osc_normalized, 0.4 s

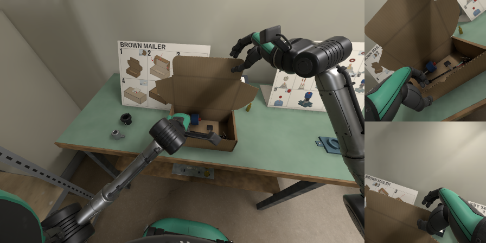R 582 -86 1090, 40 50 -77, 89 1 46, 39, tips 15 20 124, 23 74 125, 7 74 125, -10 40 66, -21 39 60. L 423 56 882, 14 -1 -99, -99 0 -14, 29, tips 15 -25 124, 24 -69 125, 6 -69 125, -10 -40 66, -22 -39 60. Base. Head 9 43. Camera 127 12 1310, 64 11 -76, 15 -99 -2

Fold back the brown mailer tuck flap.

[0.030, 0.003, -0.136, 0.000, 0.000, 0.000, 0.18, 0.000, 0.000, 0.000, 0.000, 0.000, 0.000, 0.000, 0.000, 0.000, 0.000, 0.000, 0.000, 0.000, 0.000, 0.000, -0.001, -0.001, -0.023, 0.000, 0.000, 0.000, 0.38, 0.000, 0.000, 0.000, 0.000, 0.000, 0.000, 0.000, 0.000, 0.000, 0.000, 0.000, 0.000, 0.000, 0.000, 0.000, 0.000, 0.000, 0.000, 0.000, 0.000]
